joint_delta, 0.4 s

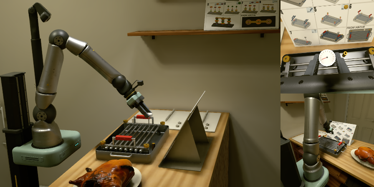R joints -17 11 10 125 -73 19 91, 536 173 177, 66 1 -75, 1 -100 0, 38. Torso joints 497. Base. Camera 1047 -1482 690, -31 92 -23, 95 30 -4

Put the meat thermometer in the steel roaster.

R507501489503477487513490 B500500500
